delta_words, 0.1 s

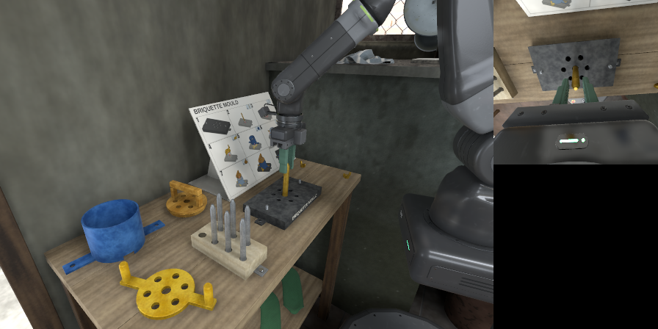R 112 300 660, 0 100 0, 61 0 79, 26. Camera 418, 0 41 91, 100 0 0

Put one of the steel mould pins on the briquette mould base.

R left 1 up 28 near 1 tipaway 0
